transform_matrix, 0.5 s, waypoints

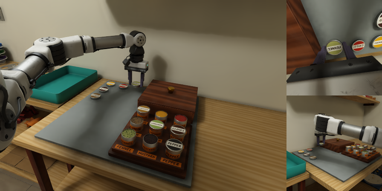R 859 -86 935, 0 -1 -100, -1 100 -1, 52. Base. Camera 104 -367 1302, 84 26 -48, 32 -94 5
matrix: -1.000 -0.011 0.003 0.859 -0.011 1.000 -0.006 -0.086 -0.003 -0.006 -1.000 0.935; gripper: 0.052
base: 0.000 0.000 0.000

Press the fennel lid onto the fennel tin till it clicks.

matrix: -1.000 -0.010 0.000 0.674 -0.010 1.000 0.002 -0.145 0.000 0.002 -1.000 0.960; gripper: 0.035
